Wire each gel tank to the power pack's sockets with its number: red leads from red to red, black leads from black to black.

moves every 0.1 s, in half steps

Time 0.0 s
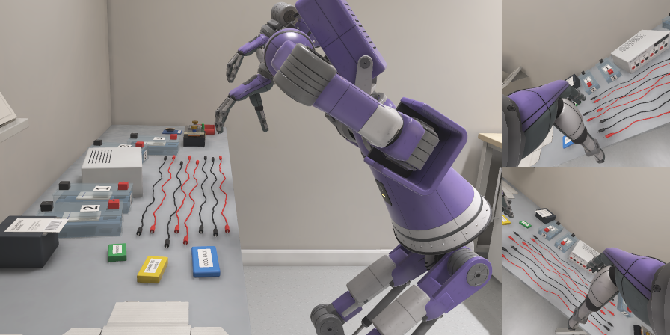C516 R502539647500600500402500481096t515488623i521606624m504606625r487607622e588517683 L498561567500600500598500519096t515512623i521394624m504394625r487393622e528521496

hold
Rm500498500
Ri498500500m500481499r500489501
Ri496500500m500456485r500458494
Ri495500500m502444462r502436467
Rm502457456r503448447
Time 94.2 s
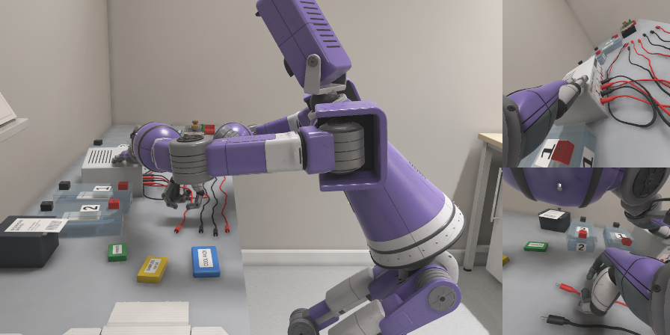C516 R460618564496591460401500511010t517529607i517565608m506543574r490540566e504589654 L420613606486597521551525418030t556396575i527357597m504346601r482355597e473568510

hold
hold
hold
R493514478 Li500503503
R490526456
R489540452
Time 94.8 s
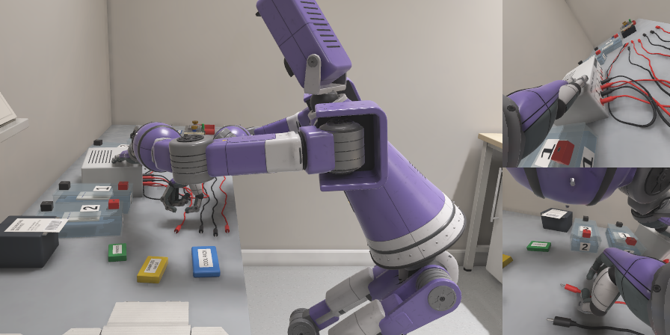C516 R460620560496591460401500511010t517529607i517565608m506543574r490540566e502591649 L420613606486597521551525418030t556396575i527357597m504346601r482355597e473568510

R491548462e492524467
R495544479 Li499503504
R497534492
R497520499
hold
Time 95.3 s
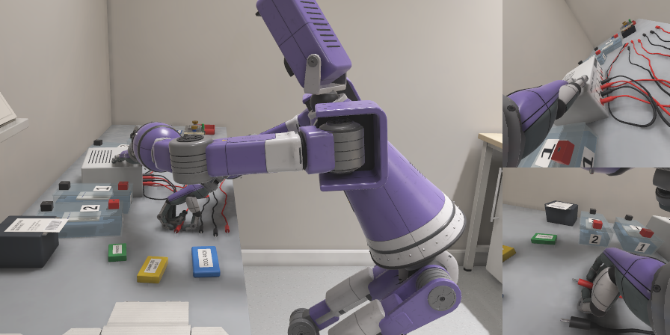C516 R459629554496591460401500511010t517529606i517565608m506543574r490540566e502596644 L420613606486597521551525418030t556396575i527357597m504346601r482355597e473568510

Li500503503
hold
Rt500503500i500497500
Rt500505500i500495500
R496504501499500498500i501495500
Ri501495500
Ri501495500
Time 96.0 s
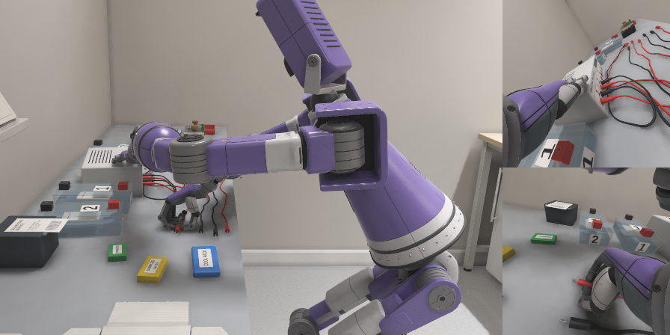C516 R459629554496591459401501511003t518533606i518560608m506543574r490540566e502596644 L420613606486597521551525418030t556396575i527357597m504346601r482355597e473568510

Rt500501500i500495500
Rt500499500i500499500 Lr501503503
Rt500503498i500496498m500500499r500500499
R499500503500502500500t501509495i502492495m500500497r500500497
R502480506t501513493i502488493
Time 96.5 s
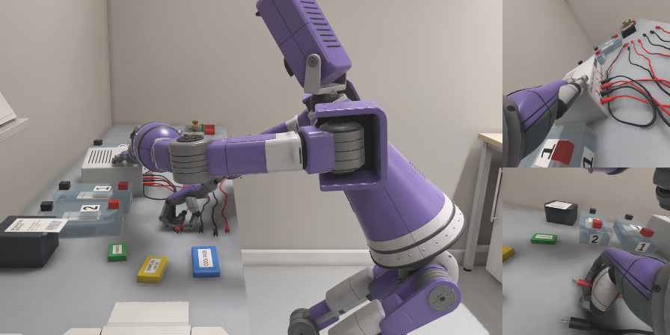C516 R459629554496591460401501511000t518535605i519557607m506543573r490540565e502596644 L420613606486597521551525418030t556396575i527357597m504346601r483355597e473568510

R506454513497506499500t501509495i502491494m500500497r500500497 Lr500503504
R513430527495512496500t501507497i501493497m500500497r500500497e491470516
R522416540494520492500t501505498i501495498m500500497e490460521
R527412551493524490500t501506498i501494498m500500497r500500497e495458525
R529414558492526488500t500507497i501492496m500500497r500500497e499460527 Lr500503503
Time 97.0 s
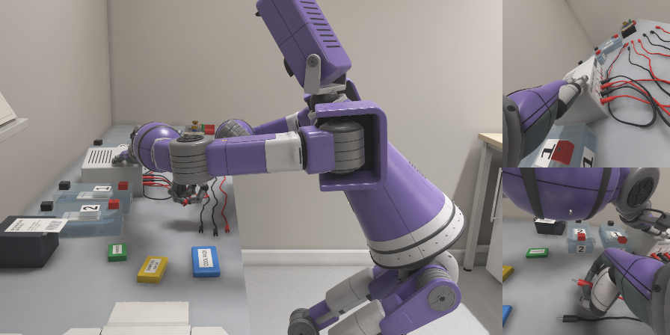C516 R464610561494590456403505524000t518535606i519556608m506543568r490540561e500588649 L420613606486597521551525418030t556396575i527357597m504346601r482355598e473568510

R526420564492526488500t501509496i502491495m500500497
R524420571493526490500t501510495i502490494m500500497r500501497e509454538
R521426578493526490500t501512494i502489493m500500497e518434555
R515434584492526488500t502513493i502488492m500501498e533420567
R509444593492526488500m500501498r500501499e552426574
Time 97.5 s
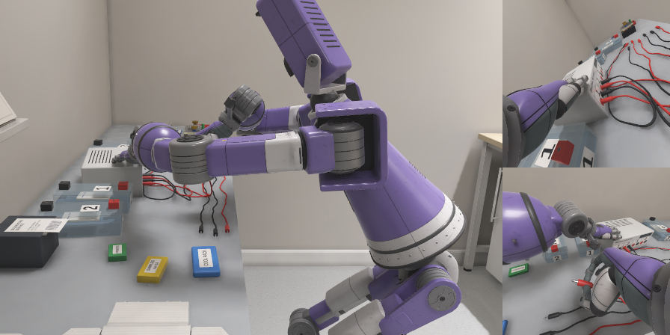C516 R470592577491587452411514543000t517535606i521556608m507543564r490541557e505574661 L420613606486597521551525418030t556396575i527357597m504346601r482355597e473568510

R501450601492526488500t502514493i500487493m500501499e567444571
R492464607492526488500t502514493m500501499r500502499e578468566
R483478608493526490500t502510495i502490495e581480556
R475496606493526490500t501506497i500494497
R465506606493528490500
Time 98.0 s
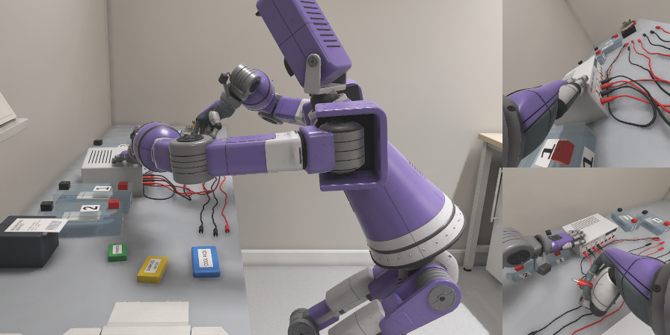C516 R469582606486585449427526563000t518535606i519556608m506545563r490543555e525565677 L420613606486597521551525418030t556396575i527357597m504346601r482355597e473568510

R458520603493526490500
R452532597493526490500
R448544591492528491500 Lm501530523
R445552583492528491500t501508497i501492496
R442558575493526490500t502510496i502491495 Li499502503
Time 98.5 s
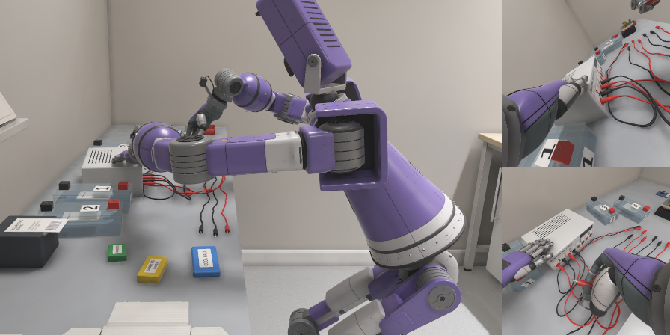C516 R458590630481582446446537576001t517535606i519556608m507545563r490544555e536567682 L420613606486597521551525418030t556396575i527357597m504346601r482355597e473568510

R438566569493526490500t502511495i502490494
R437572560493526490500t502512494i503489493 Lm502530523
R435576554493528490500t502513493i503487492 Li500502502
R433576547494528492500t502514492
R433576540494526492500
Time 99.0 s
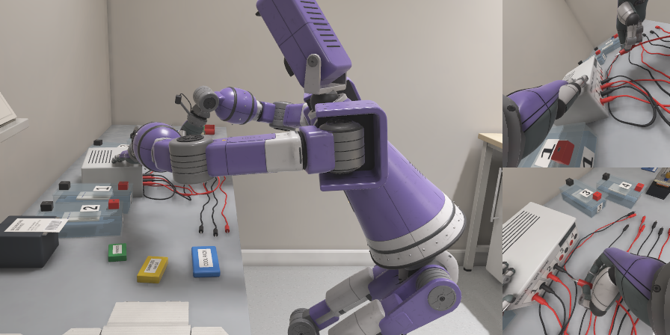C516 R442608646475580446469547583000t518535606i519556608m507545563r490544555e530573678 L420613606486597521551525418030t556396575i527356597m504346601r482355597e473568510

R434570530494522494500 Li500503503
R440560519495516496500
R451546509498510497500
R459532504499506498500
R476518500
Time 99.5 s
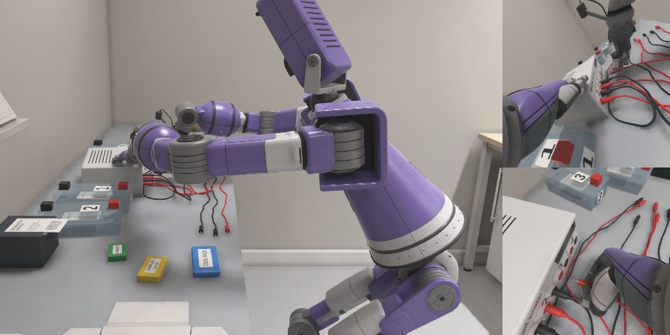C516 R429621651472579446482551584000t518535606i519556608m507545563r490544555e520580671 L420613606486597521551525418030t556396575i527357597m504346601r482355597e473568510

Rt501510495i502490494
Rt500506497i501494496 Li500503504
R497502502
R496502501502500499500t501506497
R490500499502498496500 Li500502503
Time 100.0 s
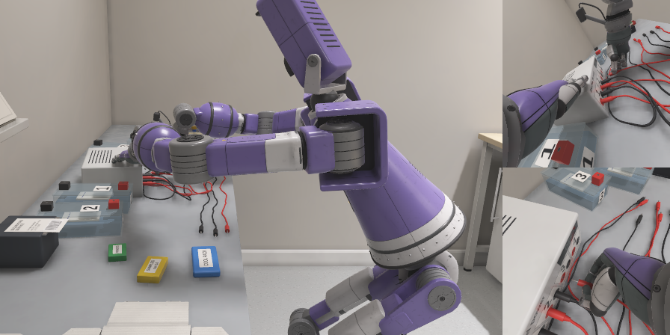C516 R428621651471580447482550585001t517535606i519556608m507545563r490544555e519580671 L420613606486597521551525418030t556396575i527356597m504346601r482355597e473568510

R486498497501494494500 Li500502502
R486498497501494494500
R487500499501494494500 Li500503503m502530523r501503504
R487502499502496496500 Li500502503
R486502500 Li500503503
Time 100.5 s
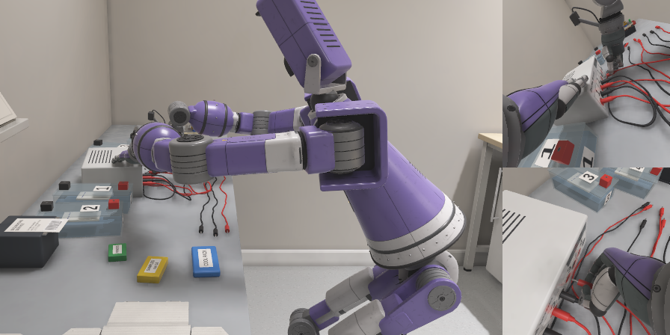C516 R425621650477581447481550584001t518535606i519556608m507545563r490544555e515579668 L420613606486597521551525418030t556396575i527356597m504346601r483355597e473568510

R486504497 Li500502503
R487504499 Li500504504
R488504501 Li500502502r500504504
R488502501 Li499504504
Li500503502r500503503
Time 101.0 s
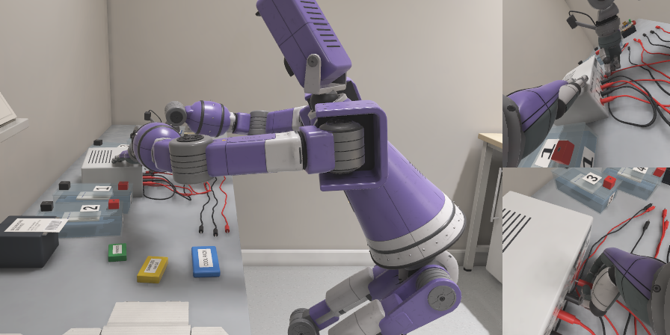C516 R423621650477582447481550585001t518535606i519556608m507545563r490544555e513579666 L420613606486597521551525418030t556396575i527356597m504346601r482355598e473568510

Li500503503
R496504501t501508497i502492496
Rt501509496i502491495
Rt502512494i503488493
Rt502519489i503482488m500500501r500499501
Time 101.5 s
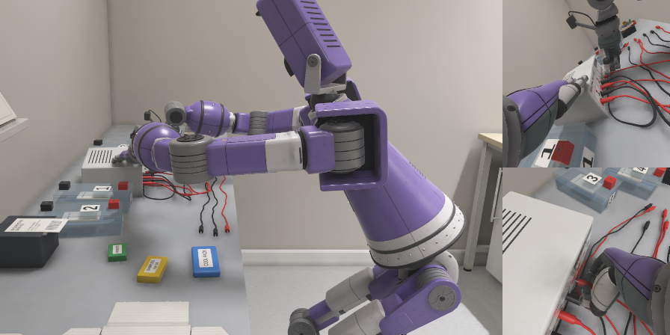C516 R423621650477582447481550585000t517535606i519556608m507545563r490544555e513579666 L420613606486597521552525418030t556396575i527357596m504346601r482355597e473568510

R494502499t503523485i505479484
R492502498i505478484
R489502498t504523485i505478483
R486502497m500500499r499501499 Li499503504
R483502497 Lr500503503
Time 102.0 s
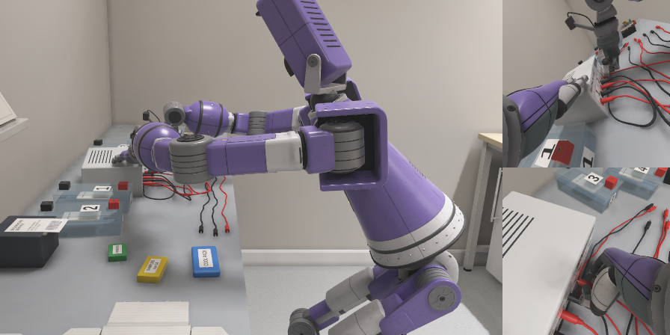C516 R422621649477582447481550585000t517536606i519556608m506545563r490543556e512579665 L420613606486597521552525418030t556396575i527356597m504346601r482355597e473568510

R481500496
R479500495 Li500503504
R478502496 Li500503503
R479502495 Li500502502
Li500503503r501503503
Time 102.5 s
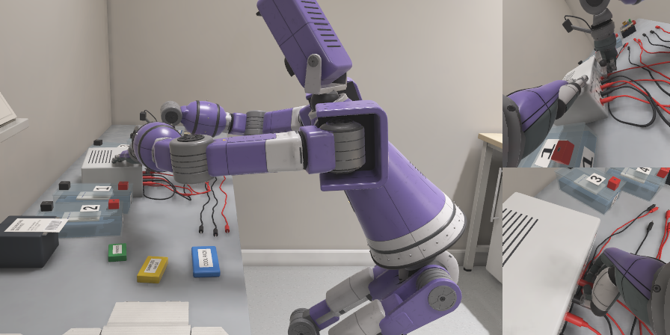C516 R420621649478582447481550585000t516536606i519556608m507545562r489544555e509579664 L420613606486597521552525418030t556396575i526356597m504346601r482355597e473568511

Lm503530523
R483502497
Li501504504
Rt505521487i505479485 Lr501504504
R486502497t504517490i504482488
R492502498t504513493i503486492m500500499
R494502499t503508496i502490495 Lr501503504
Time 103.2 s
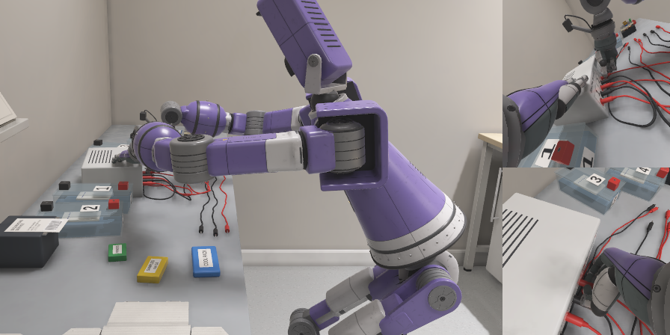C516 R420621649477582447481550585000t516536606i519556608m507545562r489544555e510579664 L420613606486597521552525418030t556396575i527357597m504346601r483356597e473568511

R497502499t503506497i502492496
R499502498t502505498i501494497
Rt501504498i501495497m500500501
Rt500503499m500500502r500499501 Lr500503504
Ri501496498m500500503r501499502
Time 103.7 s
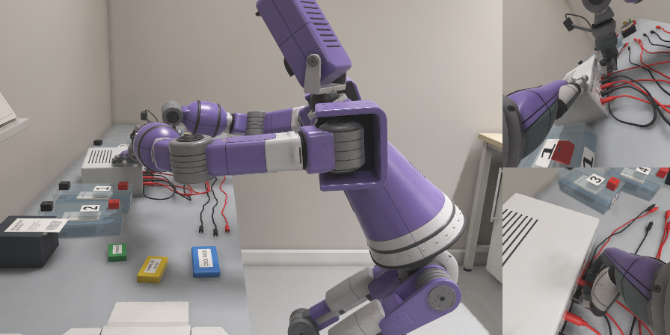C516 R420620649477582447481550585001t517535606i519556608m507545562r489543556e510579664 L419613606486597521552525418030t556396575i527357597m505346601r483355598e473568510

Rt500502499m500499503r501499503 Li499503504
Rm500499503 Lm502529523r500505505
Rt500502499i500497499 L504540492
Rt500501500i500499500m500501499r500500499 L501522494i499503503
Rt500499500i500501500 L501502497481500486500i499502502r500503503
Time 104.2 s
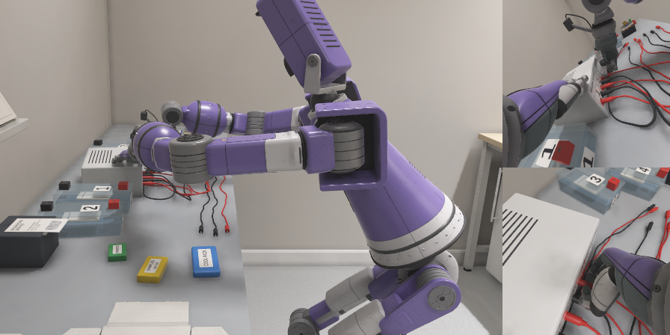C516 R420620649477582447481550585001t517534606i519557609m507544566r490542558e510579664 L419612606487597520552524418029t556396575i527357598m505347602r483356599e473567511

Ri500501500 L499478498493500493500i499502502
Rt500498500i500502500 L498460494503498501500i500499499m501526519r499500499
Rt500497501i500503500 L494444480500490500500i501498498m501519513r499497497
R501496502t500494500i499508499m500499501r500500501 L486436468493480493500m499511505r500497497e498448489
R512472507500498500500i499506499m500499505r500499504e510482515 L480440456491474490500i500499498m499487491e499444488
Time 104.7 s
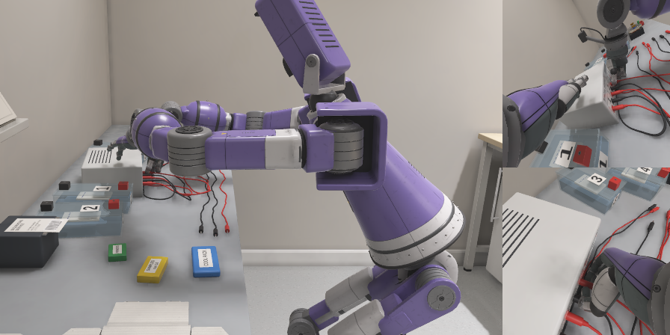C516 R420621649477582447481550585006t517532607i519560609m507545564r490542557e510579664 L418602604485597520555525421015t556396575i527357598m506374623r482357599e472561508

R527442508501494502500t500498499m500500506r500499505 L475458445489472491500m498475482r500499499
R544422487503482508500m500500506r500499506 L476470444490476492500m499475481
R552422460504472509500m500499505r500499505 L480478453493480493500
R554432437505466511500 L488488475m500495494
R552442424508464512500m500500502 L494496492
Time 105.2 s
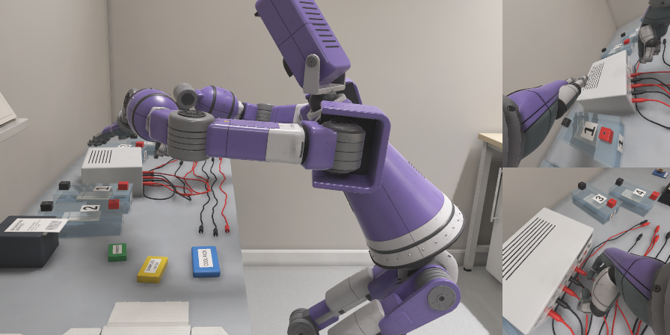C516 R431603642481582446463545581011t517529606i518565608m507543573r490541565e518573672 L412593591490599510573515433028t556396575i526357597m505348603r482355597e473554504

R550452413508464512500m500500501r500500501
R547460408506464513500e506490506 L500500500
R545466402506464513500e498490501
R542472402505464511500
R541478396505462511500
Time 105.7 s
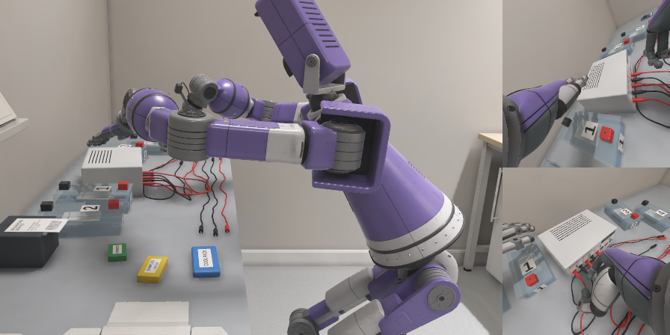C516 R443593618489584447434534567011t517529606i518565608m507543574r490541566e519571673 L412593591490599510573514433029t556396575i526357597m505347602r482355597e473554504

R538482395506462513500
R535488394506464513500
R532492394506464513500
R529496393506464513500e455504463
R526502391506464513500e453506455
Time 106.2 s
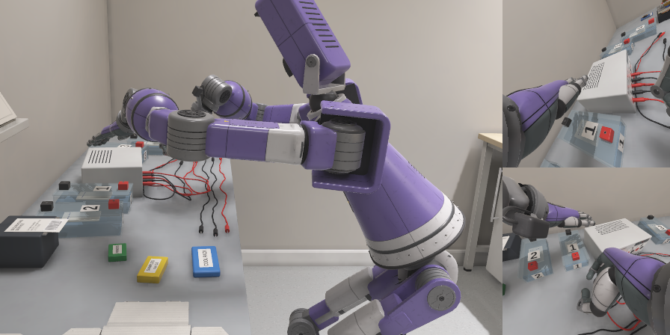C516 R452590591496587450412521543011t517529606i518565608m507543574r490541566e509573665 L412593591490599510573514433029t556396575i526357597m505347602r482355597e473554505

R522508389506464513500e450510447
R518514391505466511500e452512443
R514522389506464513500e452514436
R507526389505464514500e457516433
R501532398505466514500
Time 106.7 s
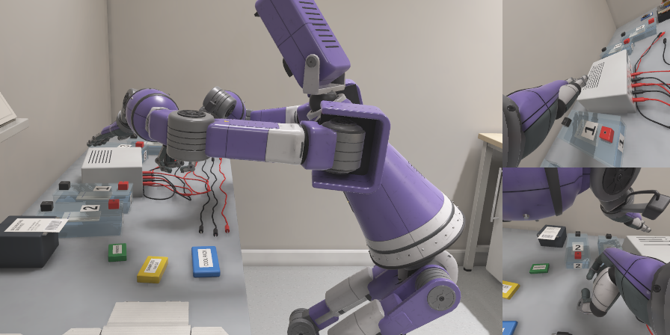C516 R456594561501589455401508513011t517529606i518565608m507543574r490541566e496576649 L412593591490599510573514433029t556396575i526357597m505347602r482355597e473554505

R497536406505468511500
R492536421504474509500
R489532437503482508500
R494520466501490504500
hold
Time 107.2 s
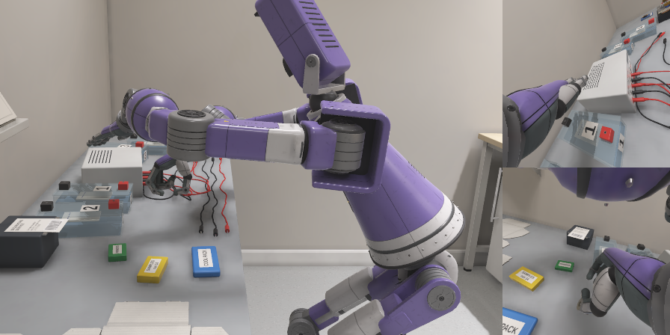C516 R455602543504591459400501493011t517529606i518565608m507543574r490541566e490580636 L412593590490599510573515433029t556396575i526357597m505347602r482355597e473554505

hold
hold
hold
hold
R502498499
hold
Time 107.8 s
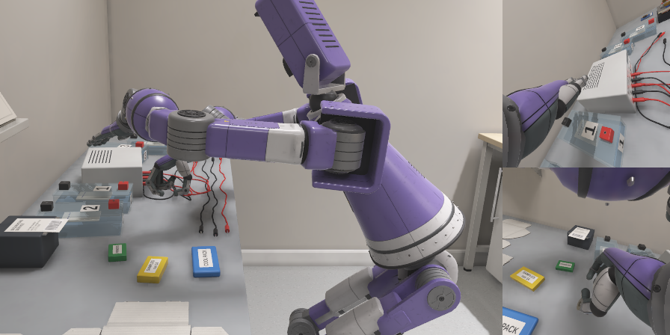C516 R455602543503591459400500493011t517529606i518565608m507543574r490541566e491581637 L412593591490599510573515433029t556396575i526357597m505347602r482355597e473554504

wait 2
B499498500
B496493500
B492485500
B488478501
B485472501
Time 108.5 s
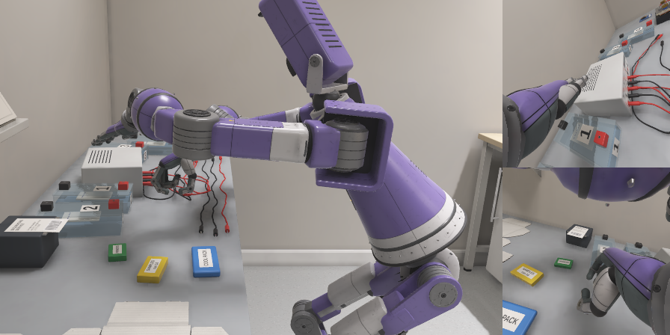C516 R459602548504591459400501492011t517529606i518565608m507543574r490541566e494581641 L415593595490599510573515433029t556396575i526357597m505347602r482355597e476554509

B483468501
B482466500
B483467500
B484469500
B486475501
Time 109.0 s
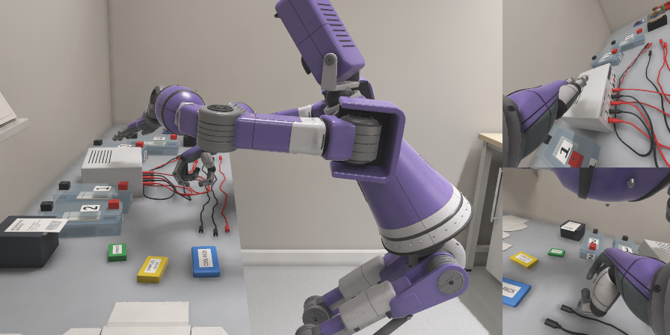C516 R469602564503591459400500492011t517529606i518565608m507543574r490541566e504581657 L426593611490599510573515433029t556396575i526357597m505347602r482355597e486554525

B489480501
R501500497 B493488500
hold
hold
hold
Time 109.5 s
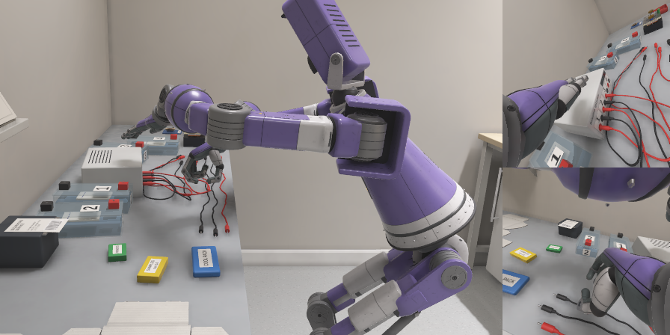C516 R473602569504591459400500492011t517529606i518565608m507543574r490541566e508581663 L430593617490599510573515433029t556396575i526357597m505347602r482355597e490554531

hold
hold
hold
hold
R500524500
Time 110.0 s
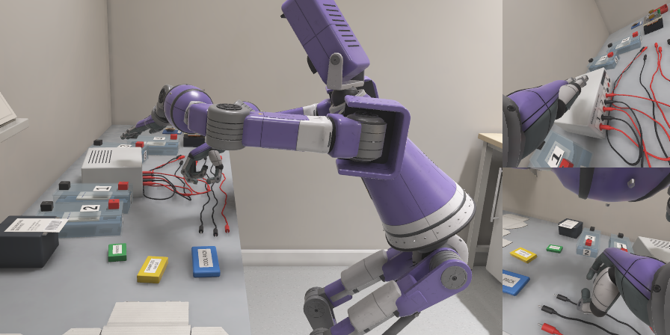C516 R473602569504591459400500492011t517529606i518565608m507543574r490541566e508581662 L430593616490599510573515433029t556396575i526357597m505347602r482355597e490554530

R499550498
R500564493
R501562487501502502500
R502550482
R502534482
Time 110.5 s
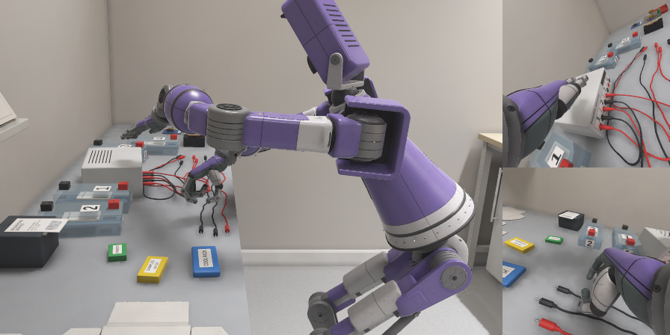C516 R473616566503591459400500493011t517529606i518565608m507543574r490541566e510589661 L430593616490599510573515433029t556396575i526357597m505347602r482355597e490554531

R499518488e499504491
R499506496
hold
hold
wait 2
R503512479
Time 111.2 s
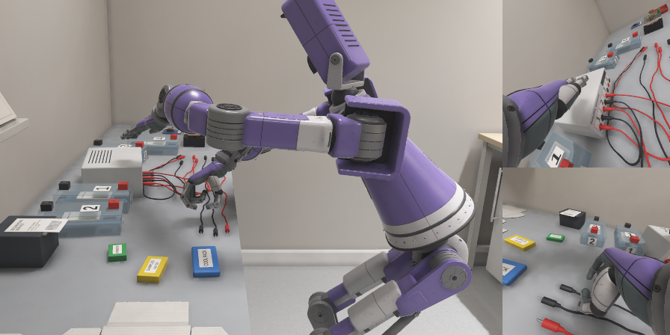C516 R473618565503591459400500493011t517529606i518565608m507543574r490541566e510589660 L430593616490599510573515433029t556396575i526357597m505347602r482355597e490554531

R505526458
R505538453502498499500
R504544466
R502540482500500500500
R502530492
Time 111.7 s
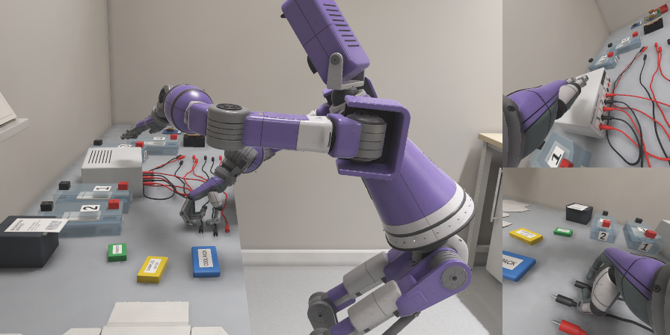C516 R474627556503591460400500492011t517529606i518565608m507543574r490541566e510595651 L430593616490599510573515433029t556396575i526357597m505347602r482355597e490554531

R501516497e501502502
R500506500
Rt501501501
hold
hold
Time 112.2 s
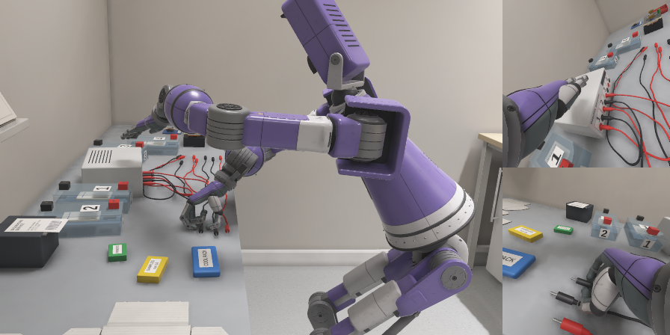C516 R474629556503591460400500493010t518529607i518565608m507543574r490541566e510595651 L430593616490599510573515433029t556396575i526357597m505347602r482355597e490554531

Rt500504500i500496500
R499502498t500505500i501495500
hold
Ri501495500
Ri500495500
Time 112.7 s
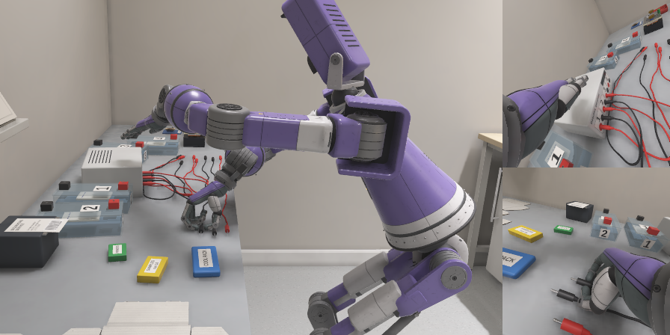C516 R474629556503591460400500493004t518533607i519561608m507543574r490541566e510595651 L430593616490599510573515433029t556396575i526357597m505347602r482355597e490554531

Rt499502500i500495500
Rt499500500i499500500
R501498502t500504497i501495497m500500499r500500499
R503480508499502498500t501510494i502489494m500500497r500500497
R504454517498506497500t501514492i503486491
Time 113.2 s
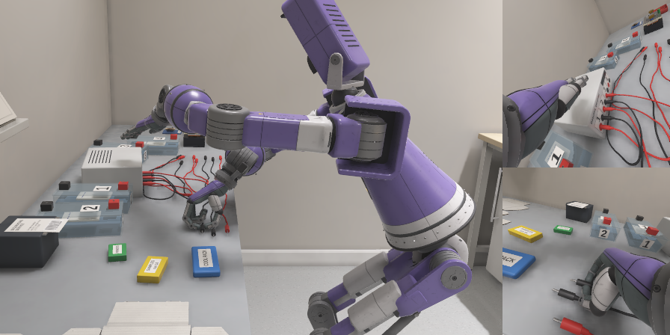C516 R474627556504591459400501493000t518535606i519556607m507543573r490541565e510595652 L430593616490599510573515433029t556396575i526357597m505347602r482355597e490554531

R508430533497516495500t501511495i502489494m500500497r500500497
R512416550494524492500t500507497i501493496m500500497r500500497e493470529
R511416567493530490500t500506497i501493497m500500497e497466538
R510424575493530490500t501507496i502492496m500500497r500500497e501470545
R505430586492532488500t501509495i502491495m500500497r500500497e507472550
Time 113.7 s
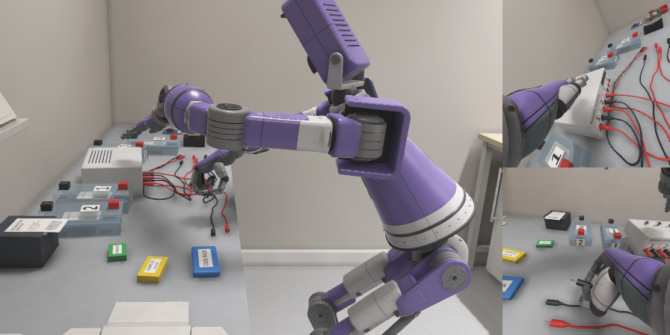C516 R477607570500589454401507514000t518535606i519556608m507543568r490541560e510587660 L430593616490599510573515433029t556396575i526357597m505347602r482355597e490554530

R499440592494532487500t501511495i502490494m500500497e512476554
R491450598494534487500t501512494i501488493m500500497r500501497e519476557
R485460599494534487500t501513493i502487492e524480561
R477470602492532488500m500501498e531484561
R471478604492532488500t502512493i500489493r499501499e536488560
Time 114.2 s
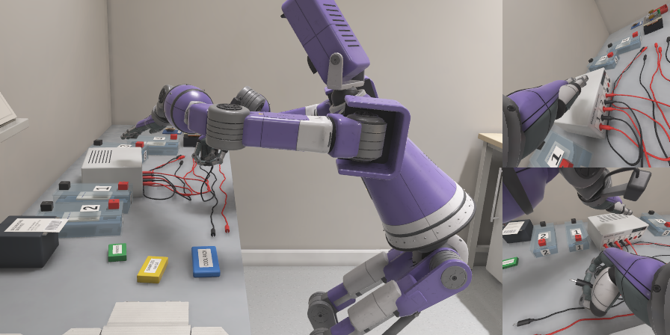C516 R475596592496586449410518539000t517535606i521555608m507543564r490542557e515582675 L430593616490599510573515433029t556396575i526357597m505347602r482355597e490554530

R465488606492534488500t502510495i500491495e538490556
R461496603495534489500t501506497i501494497m500501499r500501499e536490550
R456506600495532489500i501495497
R454512596493532490500r500501500 L497502499
R450520594492532488500t501506497 L477512498
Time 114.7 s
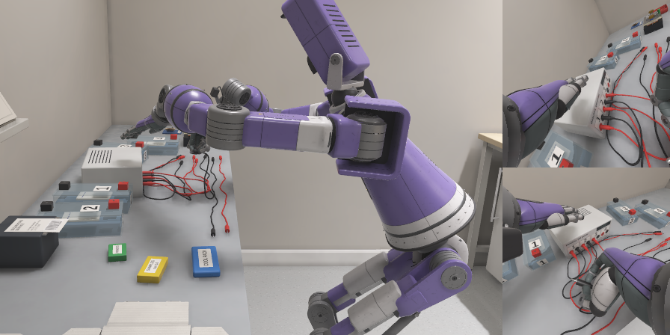C516 R464595621488583446429531564001t518535606i519556608m507545563r490543555e525581688 L430593616490599510573515433029t556396575i526357597m505347602r482355597e490554531

R446526592492532488500 L456524496
R443536584493532490500i501493496 L445540494
R439542582493534490500i501494497 L447550493
R438548576493534490500e498502497 L465554495498498501500
R436552570493534490500t501508496i502492495 L484550498
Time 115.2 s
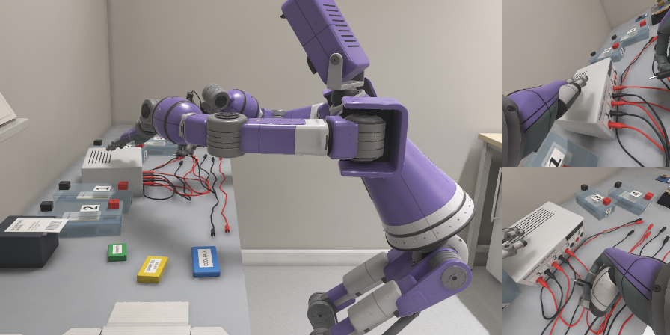C516 R448604644480581444455543578001t518535606i519556608m507545562r490543556e528582690 L418603615490599510573514433029t556396575i526357597m505347602r482355597e490561538

R435554561493532490500t501509496i502491495 L496548501
R434558552495530489500t501511495i502490494 L499546498
R436556541497526492500t501512494i502488493 L499542498
R441550527497522495500t501513493i502487492 L502542499
R450538515498514497500 L502548499i500501502m499501502
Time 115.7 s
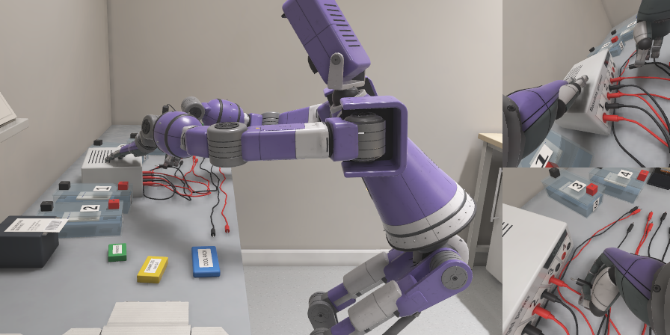C516 R432618657473580446479550584000t518535606i519555608m507545562r490543556e521584682 L417612615487598512573518434032t556396575i526355594m505343597r482353595e490566538

R457528505499508498500 L500552500i501501502m499502503e502514513
R474516501 L500546500i501501502r500504505e500508522
Rt501511494i502489493 L500538500i501504505m499506508r501506507e501504526
R494504502t501507497i501493496 L500534500487500485500m499507510r501507508
Rt501505498i501494497 Li501505507m499508511r501507509
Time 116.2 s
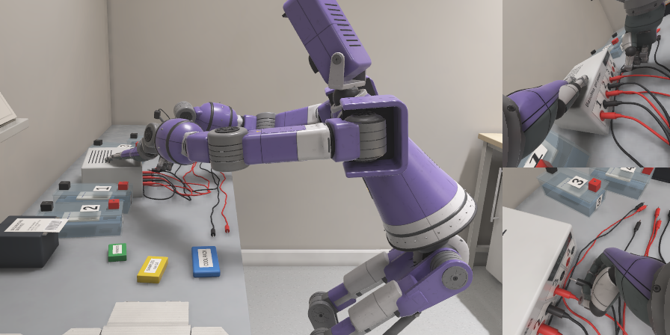C516 R427621658471579446482551584000t518535606i519556608m507545562r490543556e518583678 L417614615482597516572524434035t556396575i526352590m504340593r482350591e491568536

L502534499i501506508m499510512r501509510
Li501507509m499513516r501509511
Rt500506497 Li501508510m499514516r501510512
R494504502 Li501509510m499513515r501510511
R491506504 Li501509511m499515516r501509510
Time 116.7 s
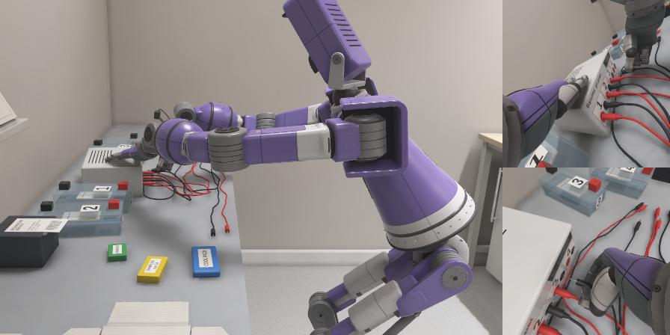C516 R427621658471579446482550584001t518535606i519556608m507545562r490543556e518584678 L417614616482597516571525434033t556396575i526353593m504342596r482352594e491568535

R491506504 Li501509510m499515516r501510511
Li502510511
Li502510511m500515516r502509510
Li502510510m500516516r502510511
Li502510510m500517516
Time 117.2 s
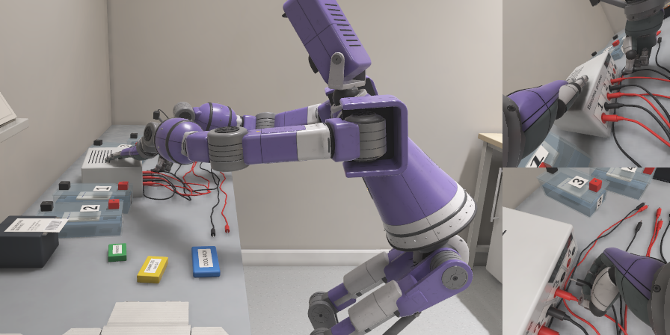C516 R426621658471579446482550584001t518535606i519556608m507545562r490543556e517583677 L417613616481597517571525434031t556396575i526356596m504344599r482354596e491568535

R490504499500498500500 Lm500517516
R484502498501498502500 Li502510509m500517516r502510510
R481502496499498503500
R481502496499498503500
R482504498 Lm499517516
